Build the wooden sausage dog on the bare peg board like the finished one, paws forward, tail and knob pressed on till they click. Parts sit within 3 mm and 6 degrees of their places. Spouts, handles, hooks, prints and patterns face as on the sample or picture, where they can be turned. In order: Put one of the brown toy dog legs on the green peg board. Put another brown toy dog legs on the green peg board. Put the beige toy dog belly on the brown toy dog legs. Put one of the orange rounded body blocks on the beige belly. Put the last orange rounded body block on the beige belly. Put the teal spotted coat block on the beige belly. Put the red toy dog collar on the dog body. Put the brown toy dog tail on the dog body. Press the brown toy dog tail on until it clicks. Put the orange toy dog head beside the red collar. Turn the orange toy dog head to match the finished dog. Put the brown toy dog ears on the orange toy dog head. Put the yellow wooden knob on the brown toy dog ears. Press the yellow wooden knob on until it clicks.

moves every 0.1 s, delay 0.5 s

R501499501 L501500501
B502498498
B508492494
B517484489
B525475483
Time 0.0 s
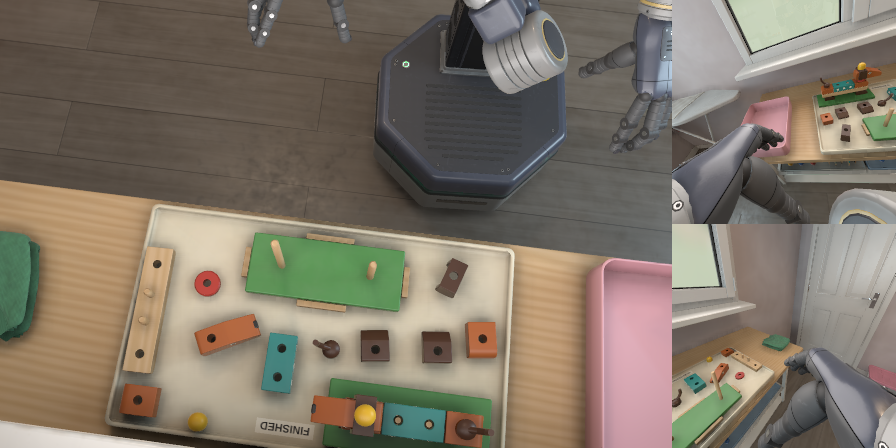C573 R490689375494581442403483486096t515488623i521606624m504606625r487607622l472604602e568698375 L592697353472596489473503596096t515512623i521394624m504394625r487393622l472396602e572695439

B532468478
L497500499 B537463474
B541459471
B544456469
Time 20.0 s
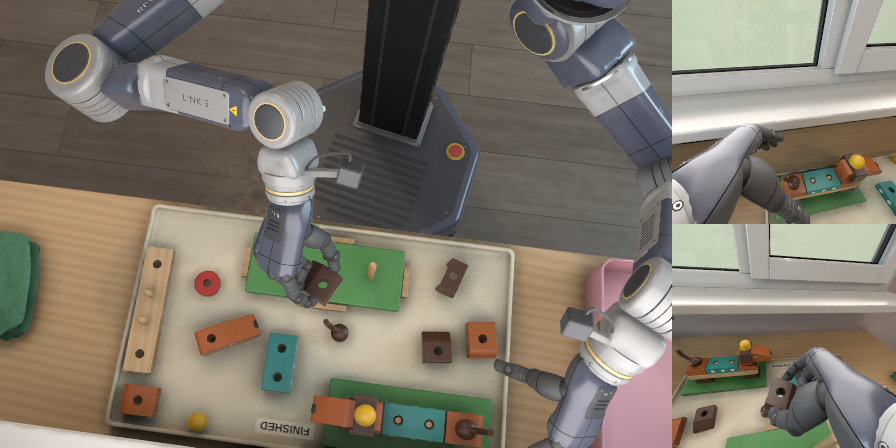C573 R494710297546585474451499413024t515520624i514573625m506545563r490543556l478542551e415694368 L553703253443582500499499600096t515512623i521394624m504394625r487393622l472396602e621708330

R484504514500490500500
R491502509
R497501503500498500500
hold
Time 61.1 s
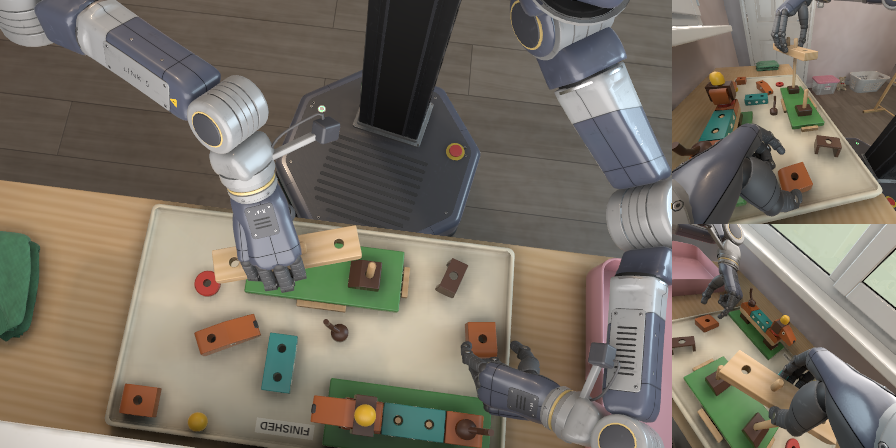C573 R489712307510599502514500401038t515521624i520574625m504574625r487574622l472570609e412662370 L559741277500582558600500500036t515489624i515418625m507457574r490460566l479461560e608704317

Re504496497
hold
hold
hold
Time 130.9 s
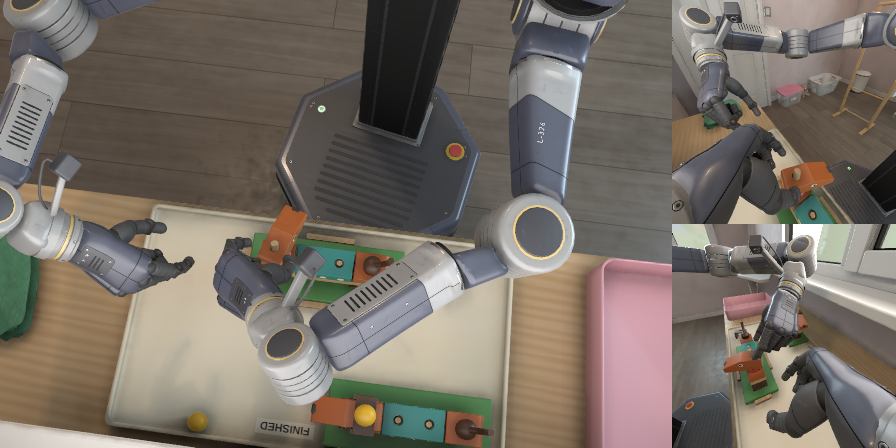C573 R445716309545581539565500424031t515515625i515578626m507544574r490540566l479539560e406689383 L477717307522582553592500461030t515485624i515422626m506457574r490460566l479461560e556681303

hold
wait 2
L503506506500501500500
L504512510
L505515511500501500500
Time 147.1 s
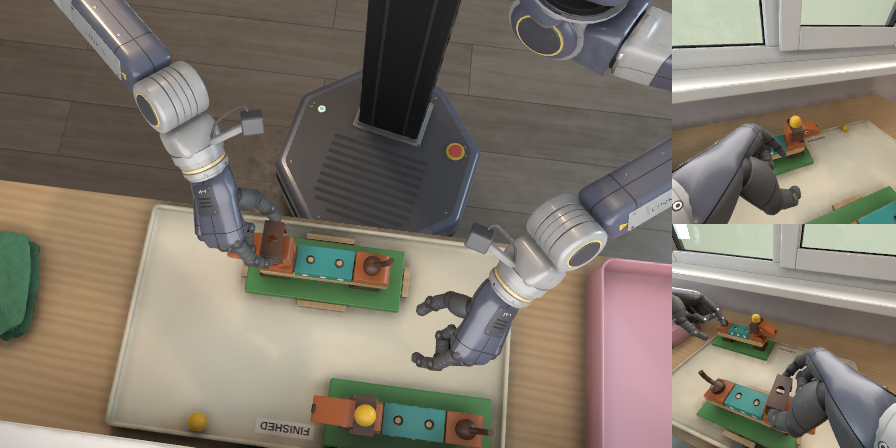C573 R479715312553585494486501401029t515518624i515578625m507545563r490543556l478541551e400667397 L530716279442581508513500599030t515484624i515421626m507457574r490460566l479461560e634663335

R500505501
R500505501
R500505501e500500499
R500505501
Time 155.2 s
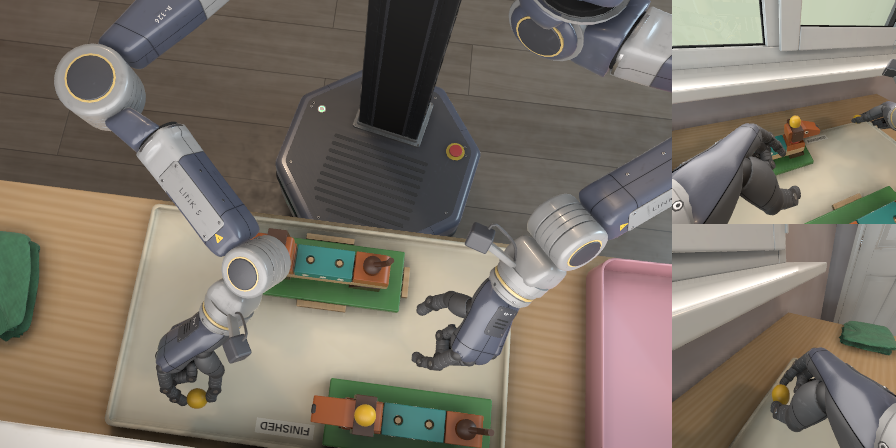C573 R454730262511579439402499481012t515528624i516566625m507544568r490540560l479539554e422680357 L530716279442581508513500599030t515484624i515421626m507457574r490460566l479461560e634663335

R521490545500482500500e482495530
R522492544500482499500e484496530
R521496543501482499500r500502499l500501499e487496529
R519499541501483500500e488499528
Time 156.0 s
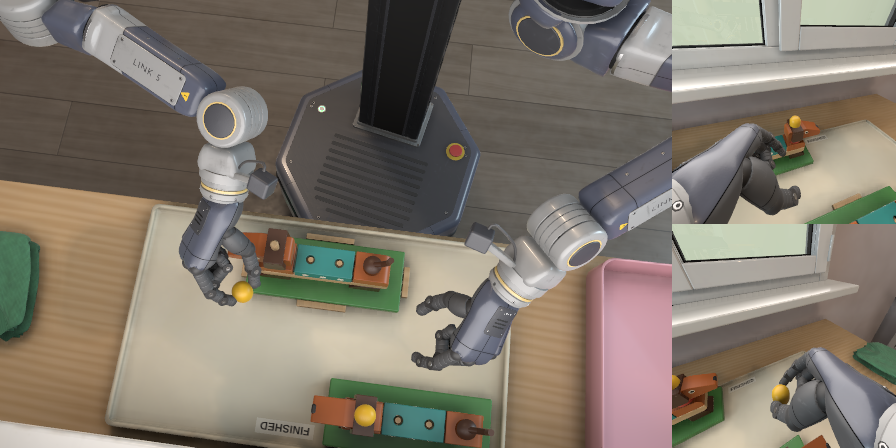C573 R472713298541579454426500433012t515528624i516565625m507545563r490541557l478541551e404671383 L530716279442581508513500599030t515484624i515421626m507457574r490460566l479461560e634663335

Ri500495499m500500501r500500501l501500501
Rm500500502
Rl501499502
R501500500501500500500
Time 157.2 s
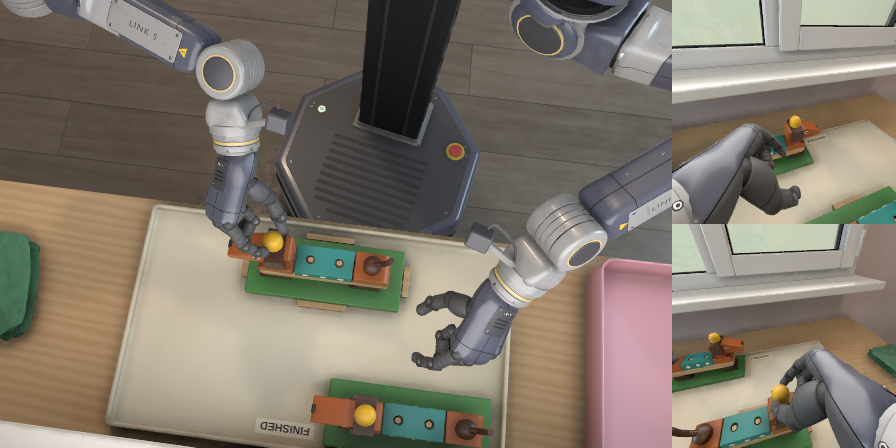C573 R479715311549579463439501421013t515527624i515566625m507545564r490543557l479541552e402673389 L530716279442581508513500599030t515484624i515421626m507457574r490460566l479461560e634663335

R500502501t500499500i500502500
Rt500498500i500503500
Rt500496500i500504500
Rt500493500i500506500m500499502r500499502l500499501
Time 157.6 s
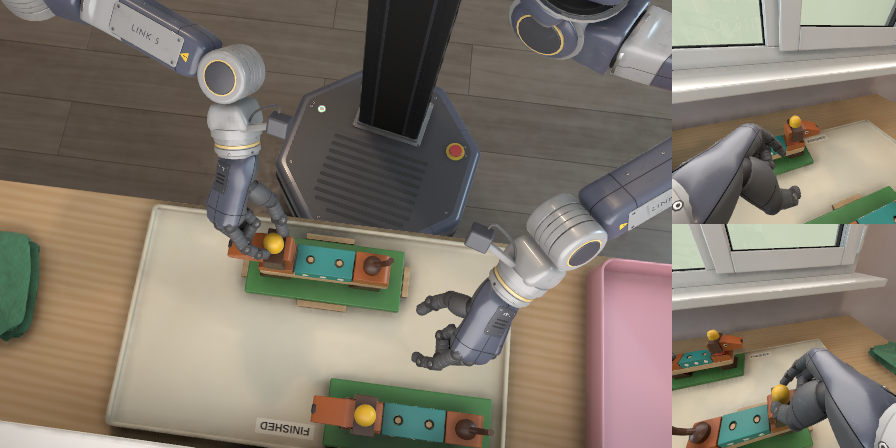C573 R479718312549579463439501421013t515527624i515566625m507545564r490543557l479541552e402675389 L530716279442581508513500599030t515484624i515421626m507457574r490460566l479461560e634663335

Rm500499505r500500503l500499502
Rt500497500m500499507r500498505l501498503
Rt500499500m499500506r500500504l500499505
R501500502m499500505r500500503
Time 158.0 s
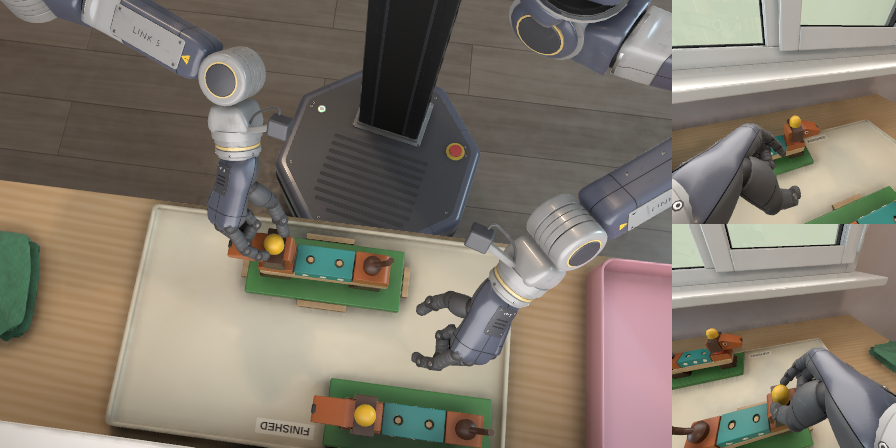C573 R479719311549579463439501421017t515525624i515569625m507545564r490543557l479541552e402675389 L530716279442581508513500599030t515484624i515421626m507457574r490460566l479461560e634663335

Rr500500502
Rr500500502l500500502
hold
Rr500499502
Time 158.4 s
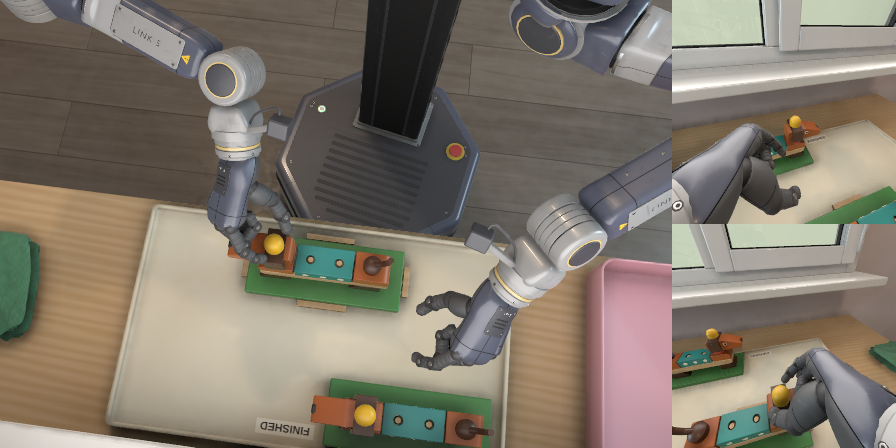C573 R479719311549579463439501421024t515519624i515574625m507544570r490541561l479539555e402675389 L530716279442581508513500599030t515484624i515421626m507457574r490460566l479461560e634663335

R500499500500500501500
R500496500502500503500
R501492500503500505500e503481489
R501488501504500506500
R501487501505500507500t500503500i500497500
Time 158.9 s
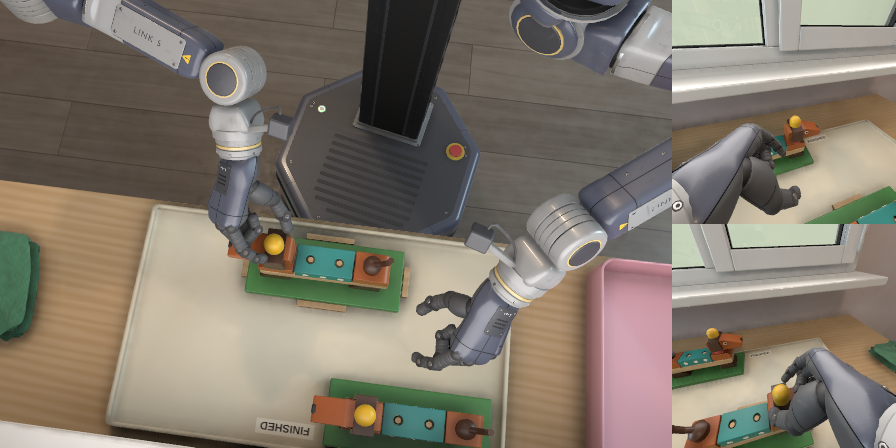C573 R479719312549579463439501421025t515519624i515574625m506544574r490541565l478539559e402676389 L530716279442581508513500599030t515484624i515421626m507457574r490460566l479461560e634663335

R500489500505500507500t500512500i500489500
R499492500504500505500t500512500i500488500
R499496501502500503500t500511500i501488500
Rt500503499i500496499
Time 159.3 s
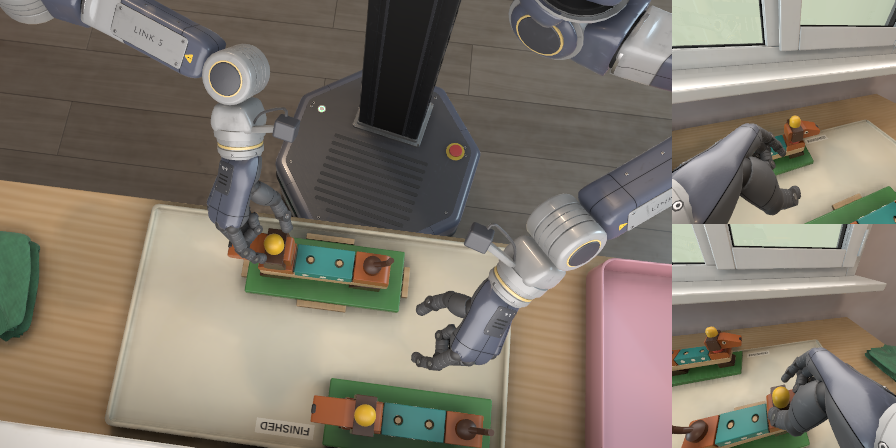C573 R479716312543584467439500421025t515519624i515574625m506544574r490540566l478539559e403669384 L530716279442581508513500599030t515484624i515421626m507457574r490460566l479461560e634663335

R500499501t502516495i503484495m500500498r500500498l501500498
Rt500503500i500496500m500500501r500500501l501500500
Ri500500501m500500501r500500501
Rt499496502l500500501
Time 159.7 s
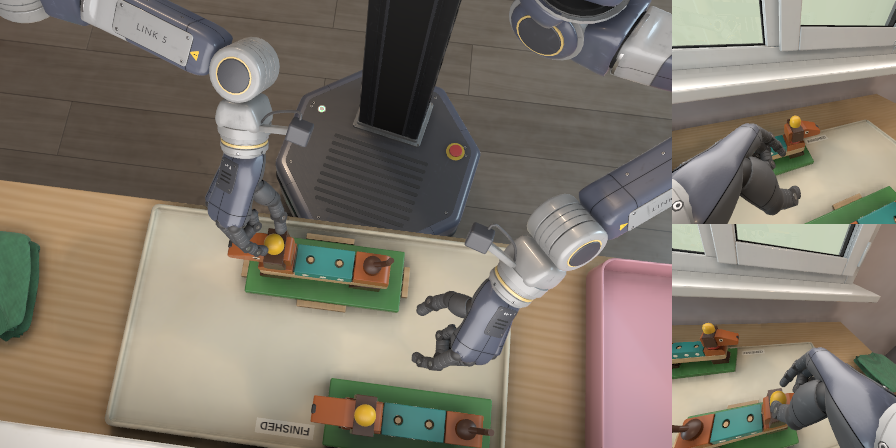C573 R479713312537589472439500421007t515531624i515563626m506544574r490540566l478539559e406663381 L530716279442581508513500599030t515484624i515421626m507457574r490460566l479461560e634663335

Rt501514495i502486494m500500498r500500498l500500499
Rt500501500i500500501m500499500r499500500l500500501
Rt501508497i501493497m500500499r500500499l500500499
Rt500502500i500499500m500500497r500500497l501500497
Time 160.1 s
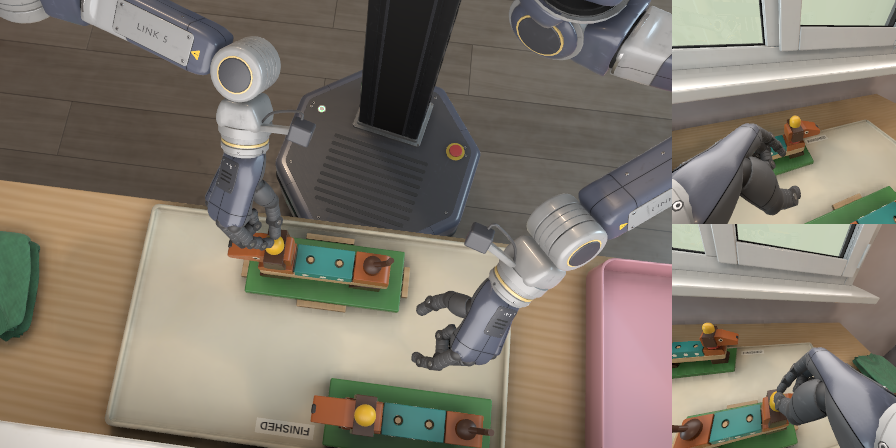C573 R479713312536589472439500421000t516537624i516556625m506544574r490540566l479539559e406663380 L530716279442581508513500599030t515484624i515421626m507457574r490460566l479461560e634663335

Rt499496501i499504501m500500501r500500501l500500501
Ri499505502l500500501
Rt500496501m500500502r500500502
hold
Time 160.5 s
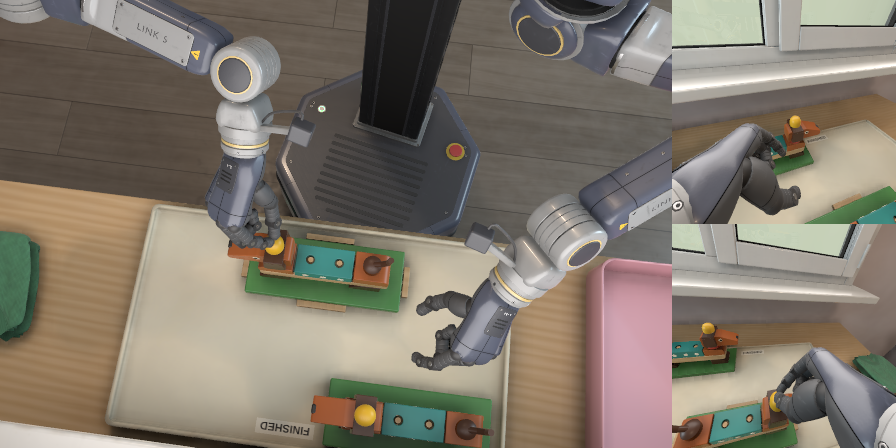C573 R479713312536589472439500421000t515540623i517553624m506543574r490540566l479539559e406663380 L530716279442581508513500599030t515484624i515421626m507457574r490460566l479461560e634663335

R500500501
R500502501
R500504502
R500505502
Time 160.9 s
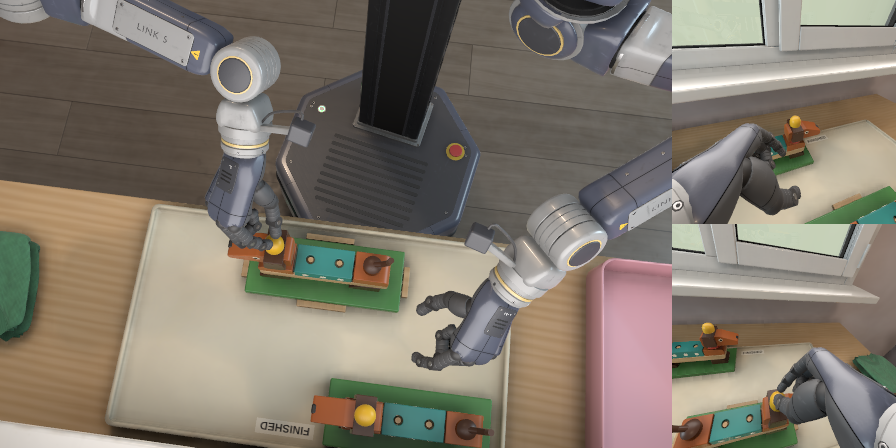C573 R479713312536589472439500421000t515537624i516557625m506543574r490540566l479539559e406663380 L530716279442581508513500599030t515484624i515421626m507457574r490460566l479461560e634663335

R499505502
R499505502
R499506502
R500507502t499500500e500502499
R500509502e500501499
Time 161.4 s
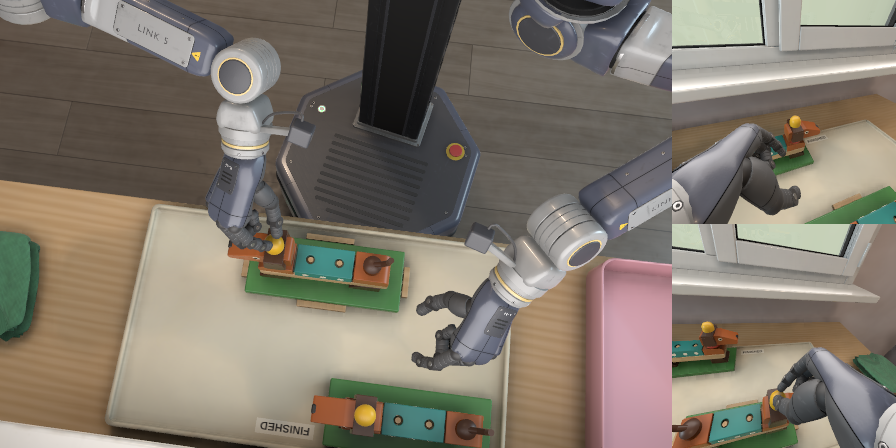C573 R479714312536589472439500421000t515536624i516557625m506544574r490540566l479539559e406664380 L530716279442581508513500599030t515484624i515421626m507457574r490460566l479461560e634663335

R500511502
R500512502t497501500
R500514502
R499517502t497500500
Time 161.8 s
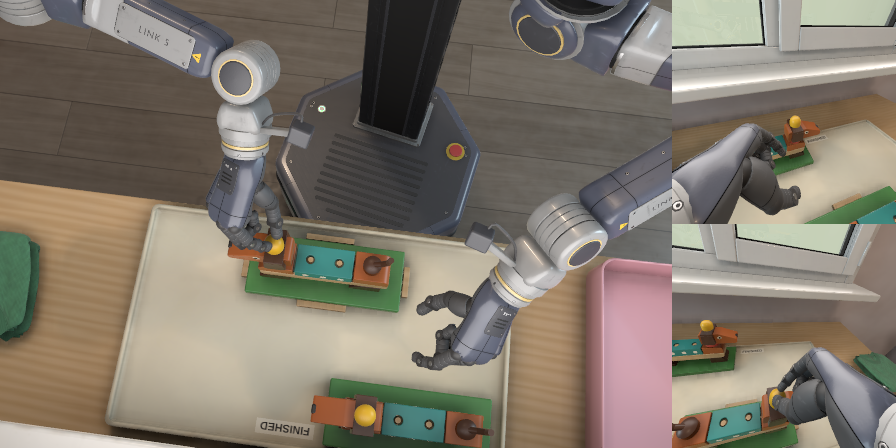C573 R479715312537588471439499421000t517536624i516557625m506544574r490540566l479539559e405665381 L530716279442581508513500599030t515484624i515421626m507457574r490460566l479461560e634663335

R499519503t498504499i500495499m500500499
R500500500501500500500t498507498i501493498m500500497r500500497l500501498
R501499499502500500500l501500497
R501502499m500500497r500500497l501500497
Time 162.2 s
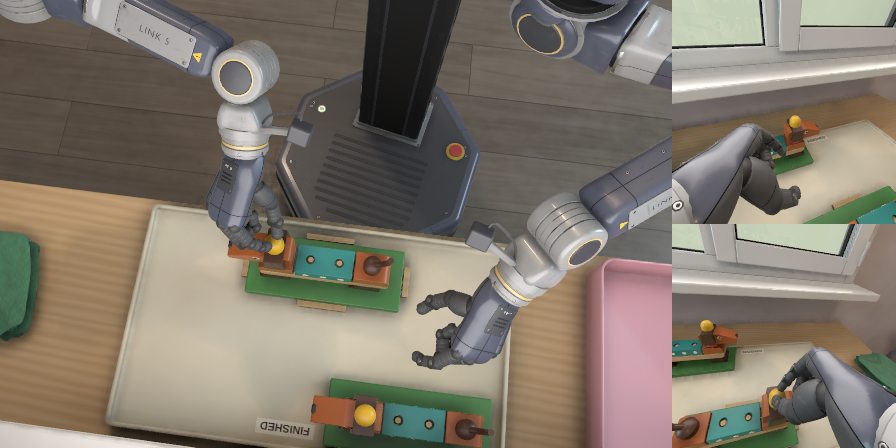C573 R479716312537588470439498421000t517536624i516557625m506544574r490540566l479539559e405665381 L530716279442581508513500599030t515484624i515421626m507457574r490460566l479461560e634663334

Rm500500497r500500497l501500498
hold
hold
R500493502502500500500t499505498i500496498m500500499r500501499l500501499
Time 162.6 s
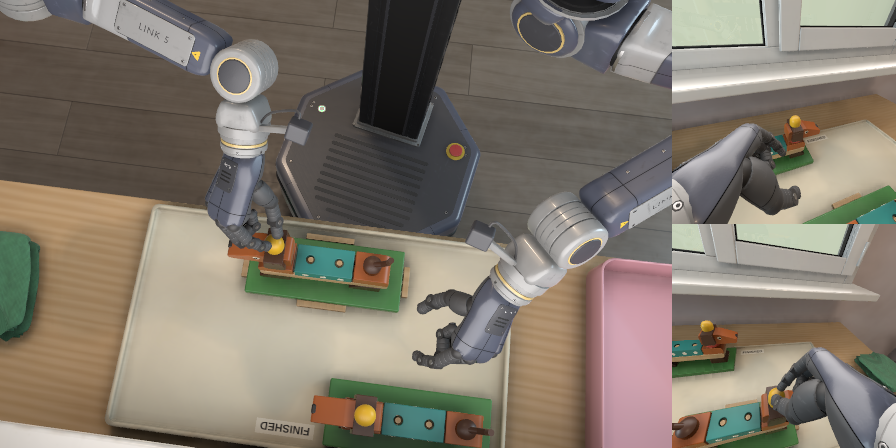C573 R478715312537588470439498421000t517536624i517556625m506544572r490540564l478539558e405665382 L530716279442581508513500599030t515484624i515421626m507457574r490460566l479461560e634663334

R497483503t499502499i500499499m500500501r500501501l500500501e501486505
R488477507t499488501i498513501m500500502r500500502l500500503
R478477513t499476502i498526502m500501504r500498503l500499504e488502533
R469482518499500499500t499473501i498529501m500500502r500499503e484517546
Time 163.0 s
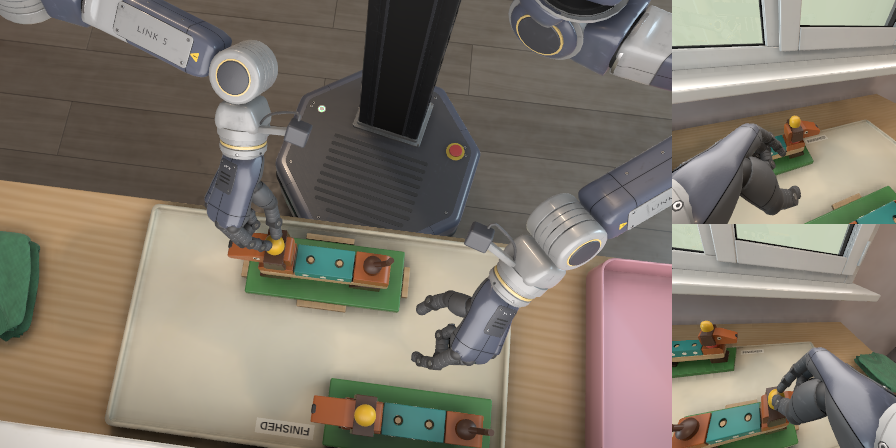C573 R478715312537588470439499421000t517536624i517555625m506544569r490540561l479539556e405665382 L530716279442581508513500599030t515484624i515421626m507457574r490460566l479461560e634663335

R463490520m500500502
R462495520500500498500m500500502l500500501
R465497519m500500502r500501501
R472499516e501510544
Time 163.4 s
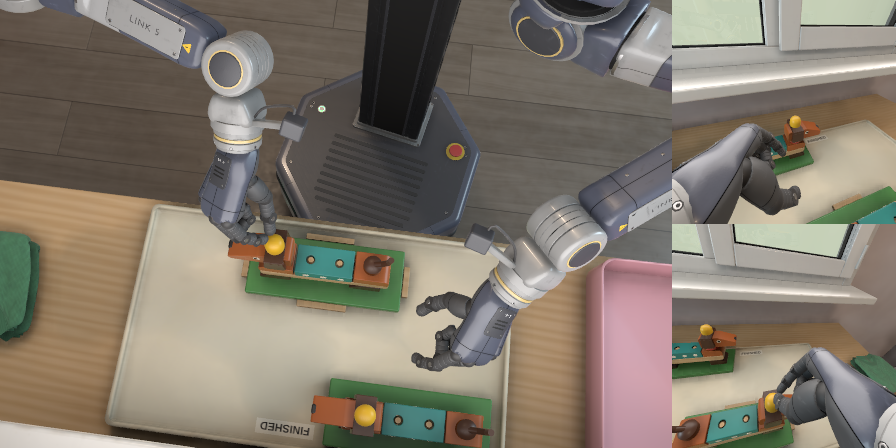C573 R475708314537589472439500421004t515533624i516560625m506544570r490541563l479539557e402662390 L530716279442581508513500599030t515484624i515421626m507457574r490460566l479461560e634663335

R480500512e502507532
R490499507499500500500e502504518
R497499502
hold
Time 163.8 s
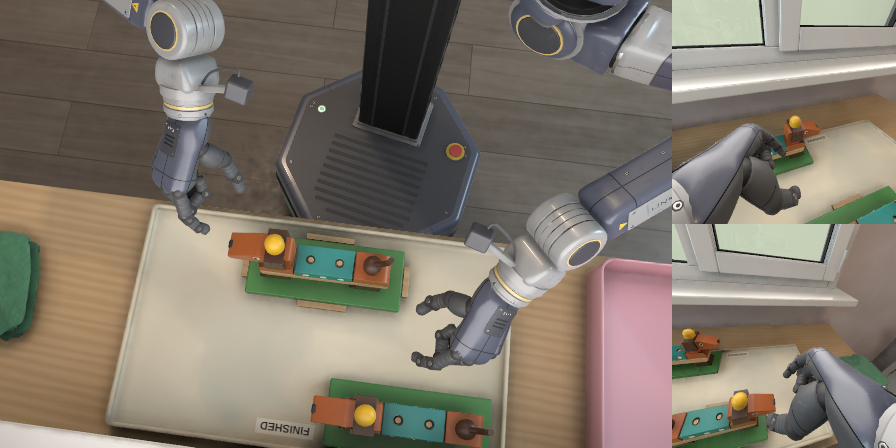C573 R459704322539588471439501421039t515510624i514584625m506544573r490540565l479539559e399670415 L530716279442581508513500599030t515484624i515421626m507457574r490460566l479461560e634663335

hold
R500500501
hold
hold
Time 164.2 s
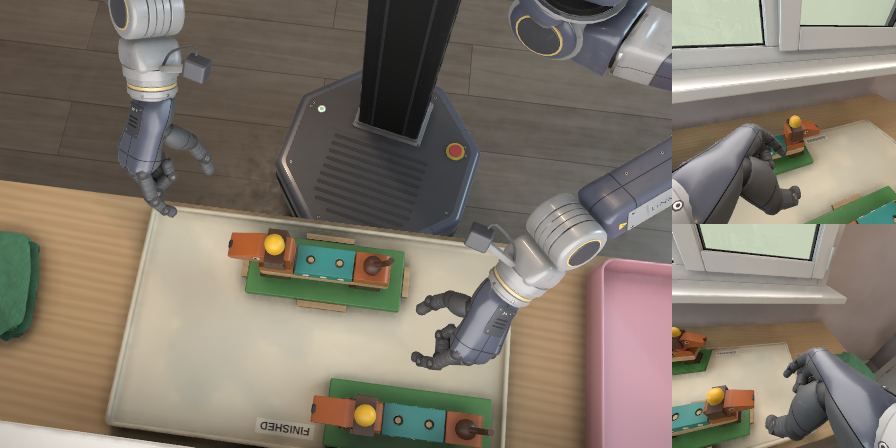C573 R452704326539587470439501421040t514510624i514585625m506544574r490540566l479539560e399671424 L530716279442581508513500599030t515484624i515421626m507457574r490460566l479461560e634663335

hold
hold
hold
hold
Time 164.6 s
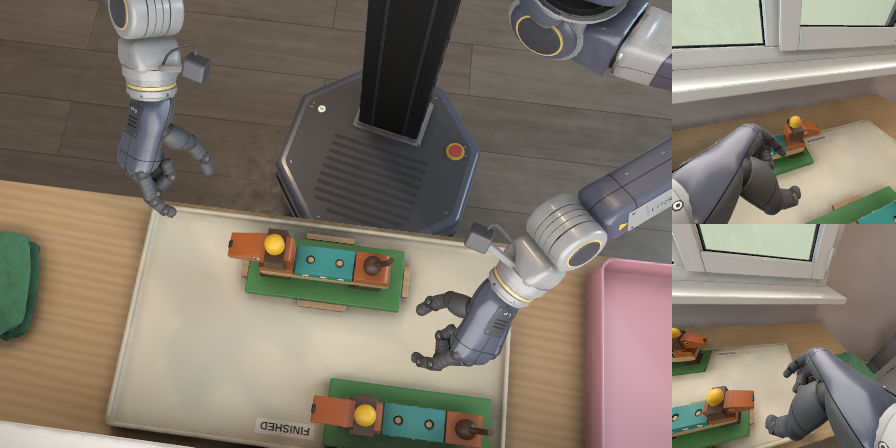C573 R452704326539587471439501421040t514510624i514585625m506544574r490540566l479539560e399671424 L530716279442581508513500599030t515484624i515421626m507457574r490460566l479461560e634663335

hold
hold
hold
hold
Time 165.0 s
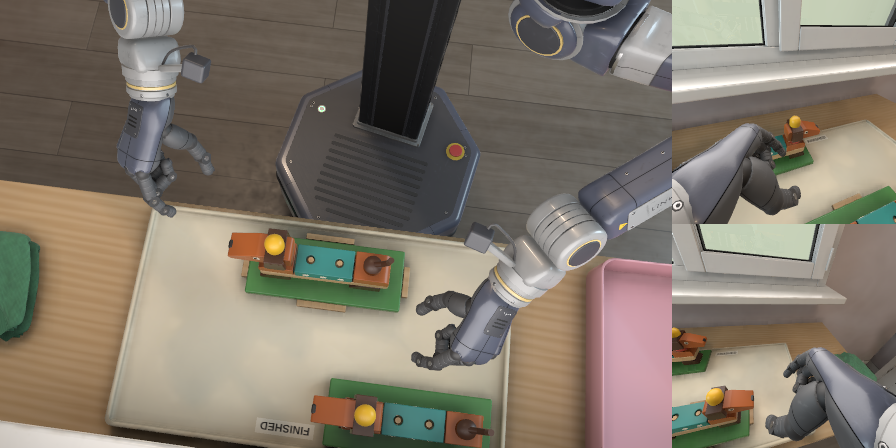C573 R452704326539587470439501421040t514510624i514585625m506544574r490540566l479539560e399671424 L530716279442581508513500599030t515484624i515421626m507457574r490460566l479461560e634663335

hold
hold
hold
hold
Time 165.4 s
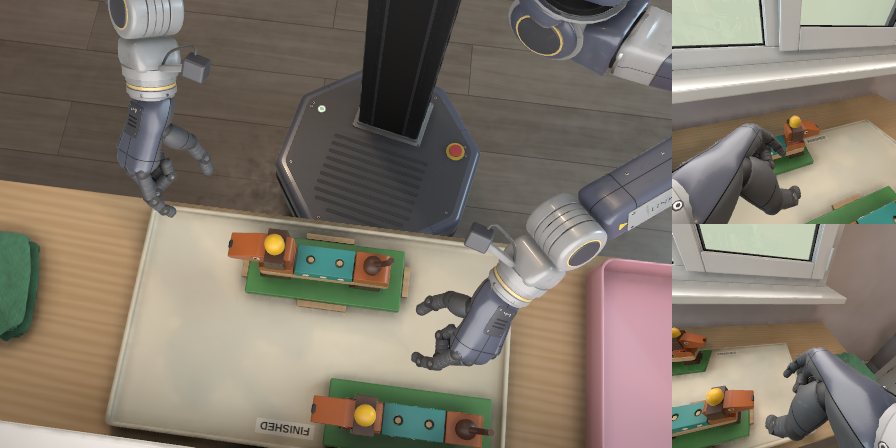C573 R452704326539587470439501421040t514510624i514585625m506544574r490540566l479539560e399671424 L530716279442581508513500599030t515484624i515421626m507457574r490460566l479461560e634663335

done
